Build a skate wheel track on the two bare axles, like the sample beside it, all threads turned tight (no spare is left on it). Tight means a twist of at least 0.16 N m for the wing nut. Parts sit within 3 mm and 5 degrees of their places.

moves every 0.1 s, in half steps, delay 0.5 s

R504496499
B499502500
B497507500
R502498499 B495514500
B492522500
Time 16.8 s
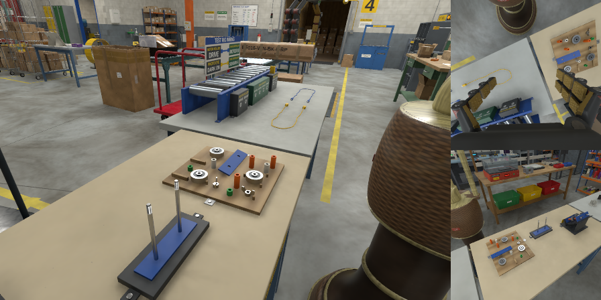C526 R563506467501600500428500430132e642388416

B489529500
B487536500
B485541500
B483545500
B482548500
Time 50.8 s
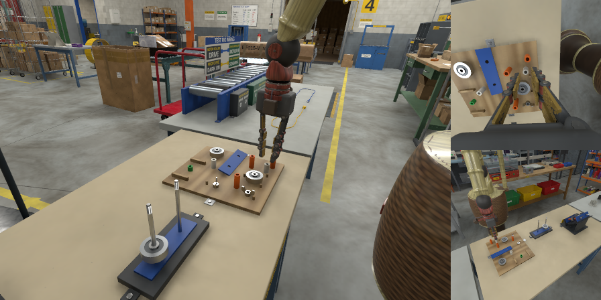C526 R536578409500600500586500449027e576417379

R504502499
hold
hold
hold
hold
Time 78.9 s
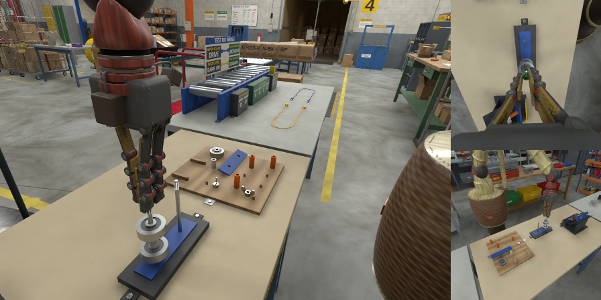C526 R472555328500600500590500457013e554420333

R502504501
R502506501
R502508501
R502506499
hold
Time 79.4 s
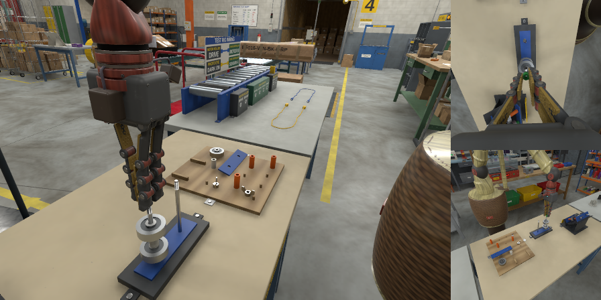C526 R472554328500600500590500457013e555419333

hold
R504498501
R504490501
R505486504
R509486507
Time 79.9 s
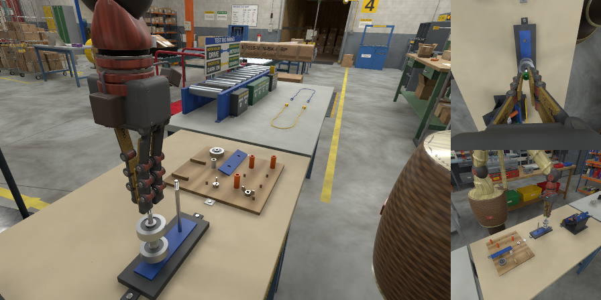C526 R472555328500600500590500457013e554420333

R509494507
R505500504
R502504501
R502506499
R504508499
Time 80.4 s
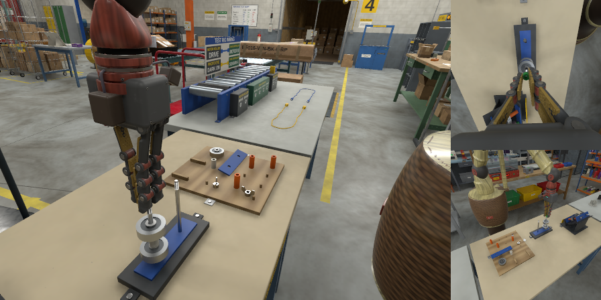C526 R472555328500600500590500457013e555419333

R504506499
hold
R502500501
hold
hold
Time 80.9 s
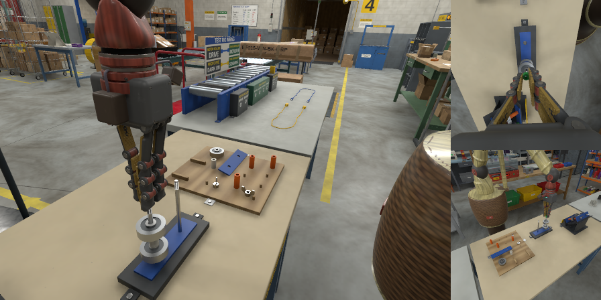C526 R472555329500600500590500457014e555419333

R502506501
R502516501
R502530501
R502532501
R502530501
R502534501500500500513
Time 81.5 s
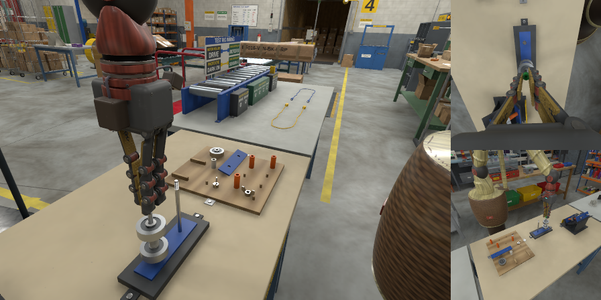C526 R472557329500600500590500457013e554420333

hold
hold
hold
hold
R511488499
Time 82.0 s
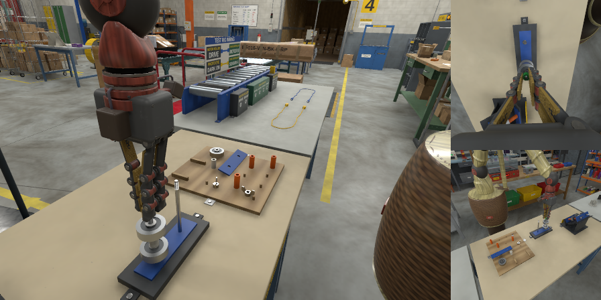C526 R472561329499600500590500456014e551423333

hold
hold
hold
hold
hold
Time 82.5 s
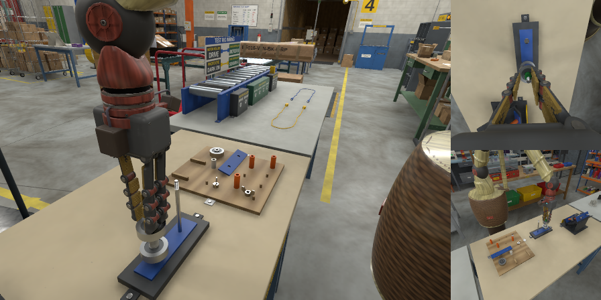C526 R471566329500600500590500456027e550424333

R504484499
R504470499
R504444501
R509430507
R520430526
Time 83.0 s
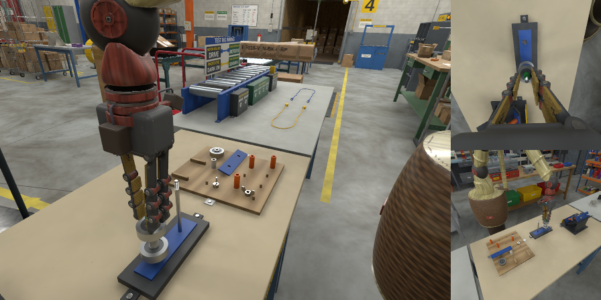C526 R472565329500600500590500456027e551424333

R534446549
R548468574
R557488591
R561500599
R561502599
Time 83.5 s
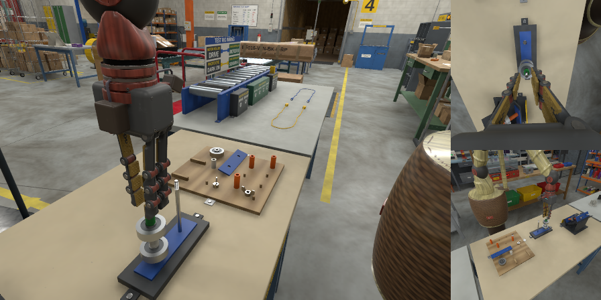C526 R473556329500600500590500457027e555419333

R562506597
R562512597
R562522595
R560526594
R560530594
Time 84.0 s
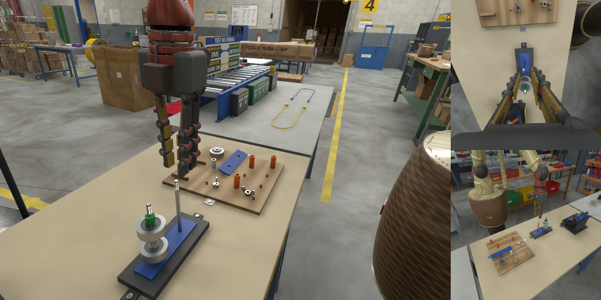C526 R484549347500600499590500456027e565411342

R560530594
R559530594
R559530594
R560530594
R559530594
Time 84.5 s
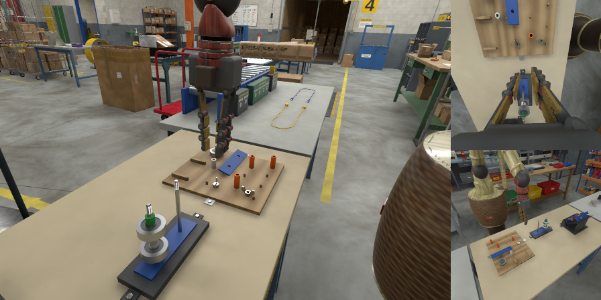C526 R499554372499600499590500456027e571409353

R559532594
R554534588
R543540568
R529546544504500499500
R515542521
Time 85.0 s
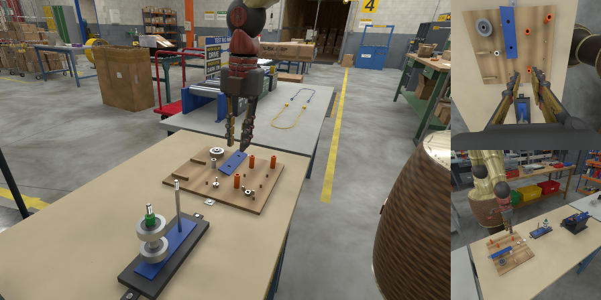C526 R513562396500600499590500457027e574412366

R505530505
R502514501
hold
hold
hold
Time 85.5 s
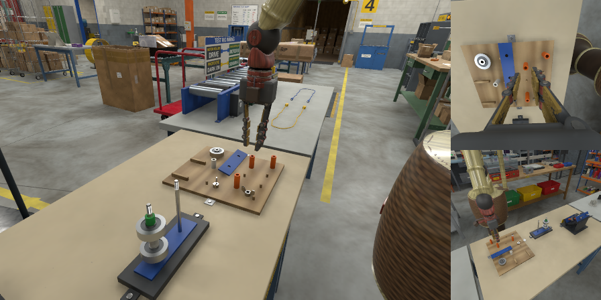C526 R524573415500600499590500456027e575418378

hold
hold
hold
R502498499
hold
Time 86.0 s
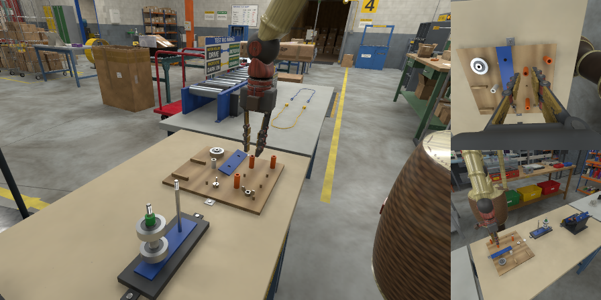C526 R525577416500600500590500457027e573420380

R502498499
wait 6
R502506501
R501516502
R503532503
R504540501
R502534499
R502522501499500502482
R502508501
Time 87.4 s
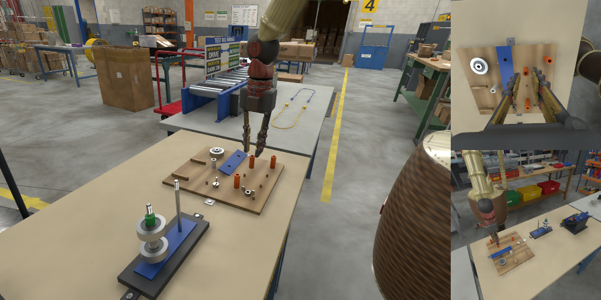C526 R525578416500600501590500457027e572421380

hold
R502498499
hold
hold
hold
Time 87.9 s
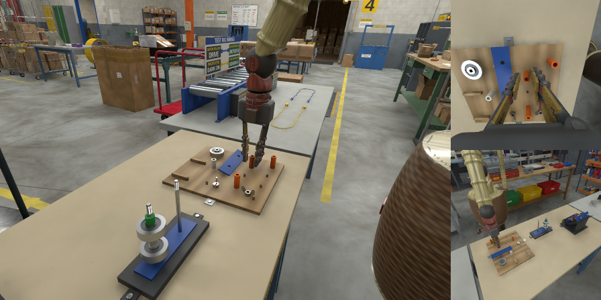C526 R524586416500600500590500457027e569427383

R504498499500500500495
hold
hold
R502488501
R502474501
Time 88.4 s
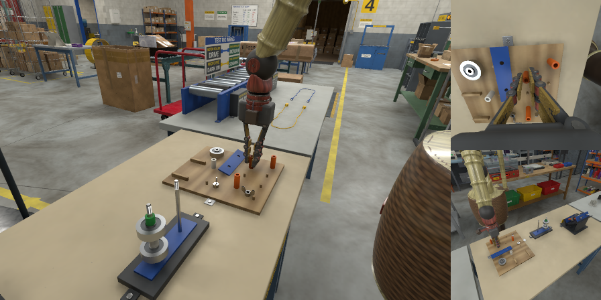C526 R525587416500600500590500457013e569427383

R502450501
R503430497
R496408491
R490400478
R472412452
R458432428
R446446412
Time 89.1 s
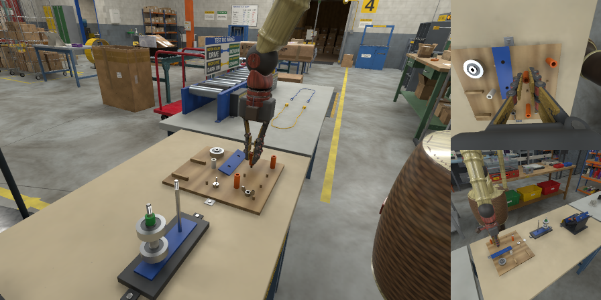C526 R525583416500600500590500457013e571424382

R443452409
R445454409
R447454410
R447452410
R445452407
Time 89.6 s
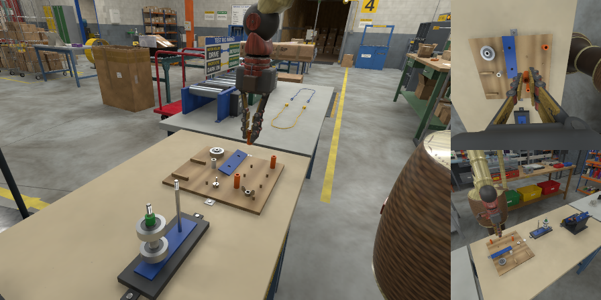C526 R520562407499600501590501456013e577412371

R443452407
R445456407
R445458407
R445464407
R443472407
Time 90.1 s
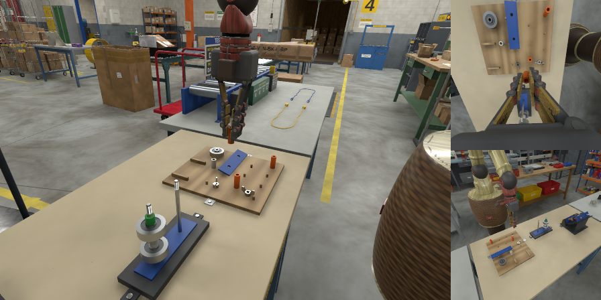C526 R505550384500600501590500456013e576407357

R447482410
R457500425
R470514446
R483522470
R496522491498500501500
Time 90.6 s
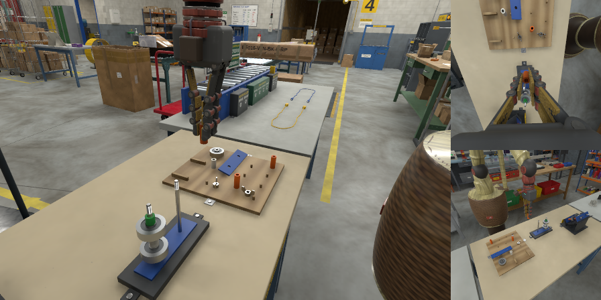C526 R489540358500600501590500457013e571406345

R502514499
hold
hold
hold
hold
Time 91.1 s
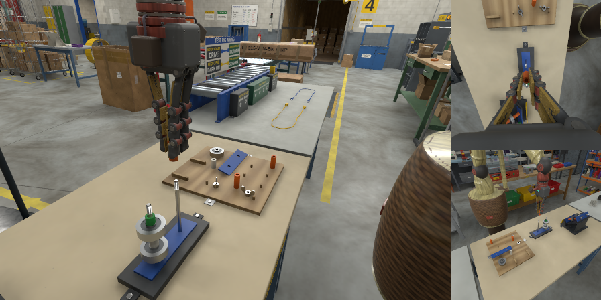C526 R480541344500600501590500457013e566410340

hold
hold
R504496501
hold
hold
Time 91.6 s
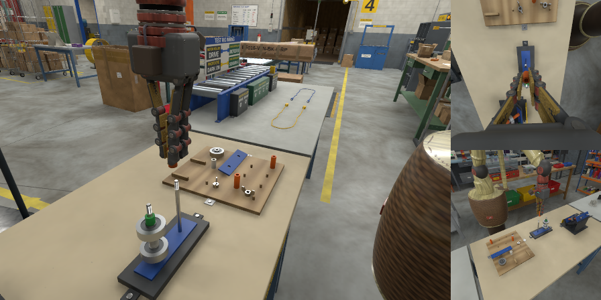C526 R480544344500600500590500457013e565411340

hold
hold
hold
R504496499
hold
hold
hold
R504496501
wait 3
R505504505
R505514510
R505526512
R504532509
R503526505
R504516501
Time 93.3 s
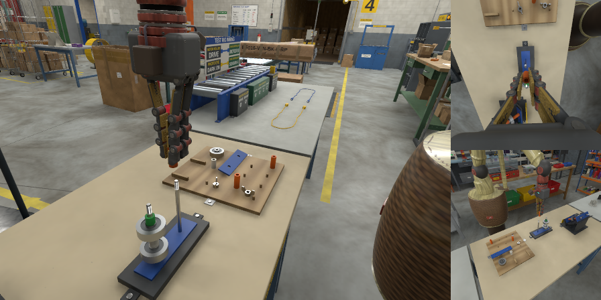C526 R480544344500600500590500457013e565410340

R504506499
R504504499
R502504501
R502508501
R502508501
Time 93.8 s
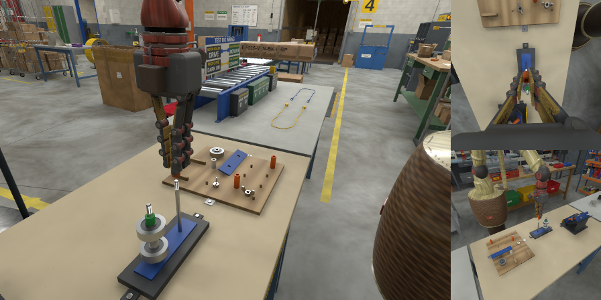C526 R480550346500600500590500457013e562413341

R504506499
hold
R504498501
hold
hold
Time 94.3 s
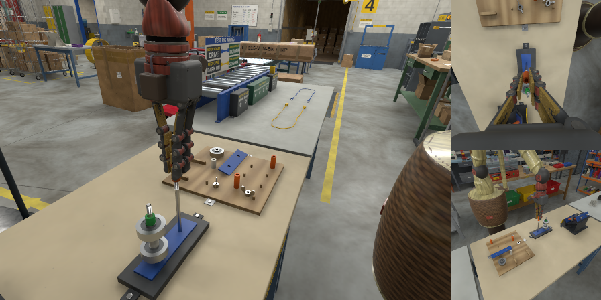C526 R480553346500600500590500457013e561415341

R502504501
R502516501
R504536499
R504554499
R502570501
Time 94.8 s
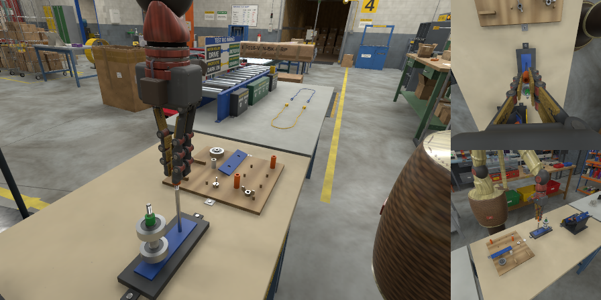C526 R481554346500600500590500457013e560415341

R502578501
R504578501
R504572501
R502556501
R502540501
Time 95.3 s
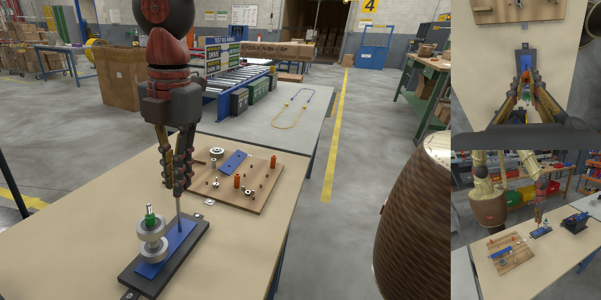C526 R481565346500600500590500457014e555421342

R502524501
R502512501499500502513
hold
hold
hold
